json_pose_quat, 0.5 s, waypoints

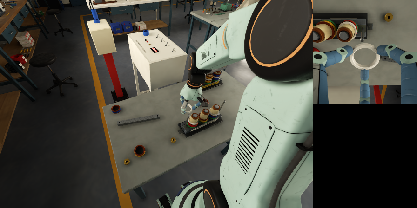R 355 -137 198, 0 1 -100, 50 86 1, 51, tips 0 -33 146, 29 16 146, -29 17 146. Base. Camera 43 178 709, 59 -27 -76, -42 -91 0
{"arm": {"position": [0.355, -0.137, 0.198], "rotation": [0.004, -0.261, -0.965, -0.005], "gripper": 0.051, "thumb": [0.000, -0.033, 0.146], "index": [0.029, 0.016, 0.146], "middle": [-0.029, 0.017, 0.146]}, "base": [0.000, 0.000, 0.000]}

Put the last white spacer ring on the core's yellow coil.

{"arm": {"position": [0.334, -0.251, 0.207], "gripper": 0.036, "thumb": [0.000, -0.022, 0.142], "index": [0.014, 0.007, 0.140], "middle": [-0.015, 0.009, 0.141]}}
